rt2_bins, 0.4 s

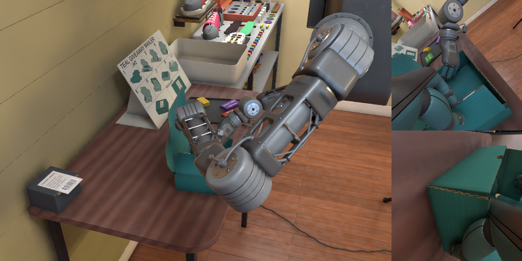R 446 -115 870, 83 -9 -55, -1 99 -17, 4, tips 16 39 123, 20 59 124, 4 58 125, -13 56 121. L 390 96 965, 7 9 -99, -8 99 9, 0, tips 15 -40 124, 19 -52 125, 5 -53 125, -12 -53 123. Base. Camera 71 1099 1741, 26 -80 -54, -95 -30 -2

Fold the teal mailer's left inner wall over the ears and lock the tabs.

0 128 128 128 128 128 128 255 128 128 128 128 128 128 128 128 128 128 128 128 128 128 133 127 128 128 255 125 154 140 128 112 135 128 119 132 127 120 131 128 128 128
